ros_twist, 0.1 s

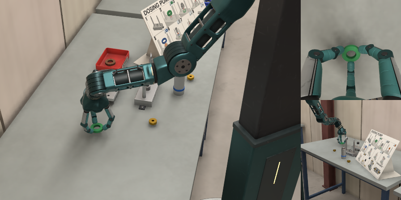R 275 437 41, 0 0 -100, -100 9 0, 38, tips 0 -26 152, 24 14 152, -25 14 152. Base. Camera -857 786 1075, 71 -35 -62, -44 -90 1

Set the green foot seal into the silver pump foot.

twist: {linear: {x: 0.073, y: -0.143, z: 0.142}, angular: {x: 0.00, y: 0.00, z: 0.00}}
gripper: {position: 0.023}
thumb: {thumb_x: 0.000, thumb_y: 0.000, thumb_z: 0.000}
index: {index_x: 0.000, index_y: 0.000, index_z: 0.000}
middle: {middle_x: 0.000, middle_y: 0.000, middle_z: 0.000}
cmd_vel: {linear: {x: 0.000, y: 0.000}, angular: {z: 0.00}}
